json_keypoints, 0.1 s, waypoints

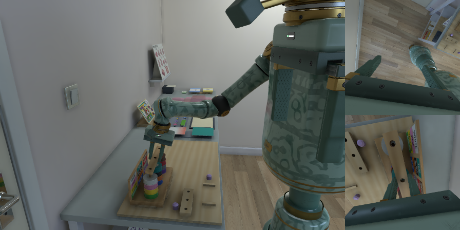R 533 -135 151, 22 -2 -98, 97 -13 22, 27. L 292 449 500, 0 0 -100, 0 -100 0, 110. Base. Camera 441 725 611, 2 -95 -31, -100 -1 -3
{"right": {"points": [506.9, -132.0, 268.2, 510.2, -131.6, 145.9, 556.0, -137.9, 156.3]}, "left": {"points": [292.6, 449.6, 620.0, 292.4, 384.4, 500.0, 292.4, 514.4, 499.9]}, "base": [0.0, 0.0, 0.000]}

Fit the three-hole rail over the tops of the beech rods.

{"right": {"points": [504.2, -131.4, 259.3, 513.2, -132.2, 138.2, 549.1, -137.7, 146.7]}, "left": {"points": [292.1, 449.2, 620.0, 292.1, 384.2, 500.0, 292.1, 514.2, 500.0]}}
